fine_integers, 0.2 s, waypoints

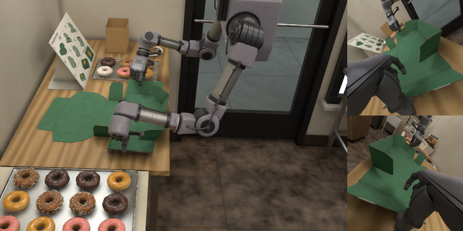R 438 -263 894, 3 9 -100, 25 96 9, 34, tips 16 13 111, 24 81 114, 5 43 75, -11 40 66, -27 38 59. L 477 252 895, 1 -10 -100, -10 99 -10, 35, tips 16 -12 111, 24 -81 114, 5 -44 75, -11 -40 66, -27 -38 60. Base. Camera 343 1507 1922, -4 -82 -57, -100 1 5
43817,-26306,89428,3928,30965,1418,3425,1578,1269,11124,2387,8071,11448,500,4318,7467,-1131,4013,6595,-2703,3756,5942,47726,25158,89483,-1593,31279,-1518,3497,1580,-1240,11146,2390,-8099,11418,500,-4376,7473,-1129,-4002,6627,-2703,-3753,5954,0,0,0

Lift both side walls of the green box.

43990,-24359,90608,3926,30970,1593,1962,1567,1749,11150,2414,8134,11450,500,4318,7476,-1133,4012,6603,-2705,3755,5949,47492,23097,90684,-1579,31284,-1693,1976,1586,-1668,11086,2390,-8068,11458,500,-4377,7480,-1131,-4009,6674,-2703,-3754,6035,10,2,0
